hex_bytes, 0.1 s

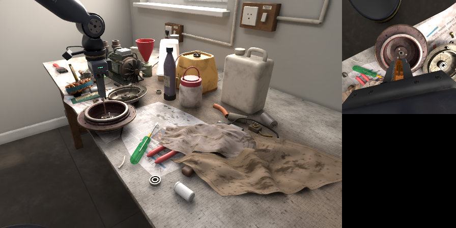R -245 318 716, 0 100 0, -46 0 89, 19. Base. Camera 461, 0 49 87, 100 0 0

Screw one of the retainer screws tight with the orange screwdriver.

7E97E78008037F8563FFC800800800
